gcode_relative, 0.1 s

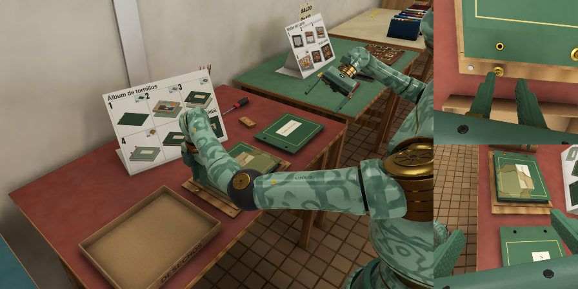R 455 -233 1028, 20 81 -55, 93 2 37, 110. L 621 238 892, 0 0 -100, -99 14 0, 26. Base. Camera 61 764 1554, 55 -61 -57, -75 -66 -3

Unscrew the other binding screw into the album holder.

T2 G91 G1 X-11.4 Y-5.9 Z3.9 A0.0 B-0.2 C-4.1 S26.5
